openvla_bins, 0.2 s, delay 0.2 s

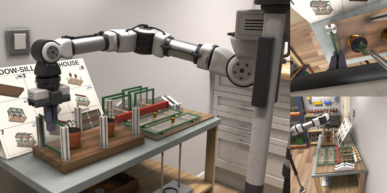R -278 90 972, 0 97 24, 70 -17 69, 3. Base. Camera 446, 1 -97 -25

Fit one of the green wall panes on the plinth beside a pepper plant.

128 129 128 128 128 129 42 128 128 128
